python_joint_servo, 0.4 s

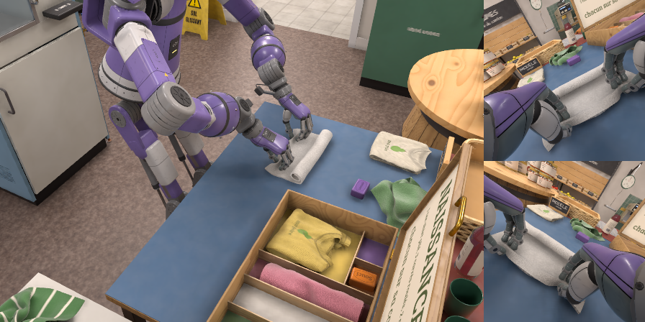R joints 86 38 -116 111 5 -57 110, 439 -64 816, 8 17 -98, 99 9 10, 8, tips 16 40 121, 21 61 124, 4 65 124, -12 63 122. L joints 43 39 -61 112 5 -60 68, 439 72 816, 8 -16 -98, -99 8 -10, 11, tips 16 -37 122, 21 -61 124, 4 -66 124, -13 -64 122. Torso joints 486. Base. Camera 786 -1007 1699, -33 67 -66, 89 45 0
right.servo_j([1.502, 0.668, -2.022, 1.940, 0.079, -0.996, 1.927])
right.gripper.move(0.008)
right.move_thumb(0.016, 0.040, 0.121)
right.move_index(0.021, 0.061, 0.124)
right.move_middle(0.004, 0.065, 0.124)
right.move_ring(-0.012, 0.063, 0.122)
left.servo_j([0.747, 0.675, -1.073, 1.947, 0.086, -1.043, 1.186])
left.gripper.move(0.011)
left.move_thumb(0.016, -0.037, 0.122)
left.move_index(0.021, -0.061, 0.124)
left.move_middle(0.004, -0.066, 0.124)
left.move_ring(-0.013, -0.064, 0.122)
torso.move(0.486)
base.move(0.000, 0.000, 0.000)

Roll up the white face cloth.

right.servo_j([1.502, 0.666, -2.021, 1.933, 0.084, -0.990, 1.926])
right.gripper.move(0.003)
right.move_thumb(0.016, 0.044, 0.121)
right.move_index(0.021, 0.057, 0.123)
right.move_middle(0.004, 0.062, 0.124)
right.move_ring(-0.012, 0.060, 0.122)
left.servo_j([0.748, 0.674, -1.073, 1.938, 0.087, -1.036, 1.185])
left.gripper.move(0.000)
left.move_thumb(0.018, -0.057, 0.114)
left.move_index(0.021, -0.048, 0.120)
left.move_middle(0.004, -0.057, 0.122)
left.move_ring(-0.013, -0.060, 0.122)
